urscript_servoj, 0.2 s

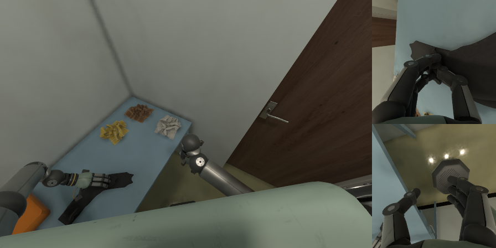R joints 1 12 -44 112 32 -107 151, 370 -66 944, 0 0 -100, -73 -68 0, 57, tips 0 -38 145, 23 36 147, 0 36 147, -23 36 147. L joints 29 46 -45 28 -80 22 -42, 374 415 828, -1 -68 -74, 2 74 -68, 0, tips 0 5 145, 23 4 144, 0 -13 149, -23 0 145. Torso joints 941. Base. Head -9 54. Camera 125 -8 1657, 57 -9 -81, -15 -99 0
servoj([0.0215, 0.2056, -0.7670, 1.9618, 0.5528, -1.8732, 2.6314]) # right
rq_move(141) # right
set_thumb([0.000, -0.038, 0.145]) # right
set_index([0.023, 0.036, 0.147]) # right
set_middle([0.000, 0.036, 0.147]) # right
set_ring([-0.023, 0.036, 0.147]) # right
servoj([0.5054, 0.7979, -0.7853, 0.4939, -1.3993, 0.3770, -0.7299]) # left
rq_move(254) # left
set_thumb([0.000, 0.005, 0.145]) # left
set_index([0.023, 0.004, 0.144]) # left
set_middle([0.000, -0.013, 0.149]) # left
set_ring([-0.023, 0.000, 0.145]) # left
set_torso([0.941])
set_base([0.000, 0.000, 0.0000])
set_head([-0.1518, 0.9481])

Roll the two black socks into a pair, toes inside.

servoj([0.0225, 0.2059, -0.7666, 1.9631, 0.5526, -1.8754, 2.6314]) # right
rq_move(140) # right
servoj([0.5717, 0.7714, -0.9706, 0.4299, -1.3869, 0.5397, -0.7304]) # left
rq_move(255) # left
set_thumb([0.000, -0.007, 0.139]) # left
set_index([0.023, 0.005, 0.144]) # left
set_middle([0.000, 0.000, 0.144]) # left
set_ring([-0.023, 0.001, 0.144]) # left
set_base([0.000, 0.000, -0.0002])
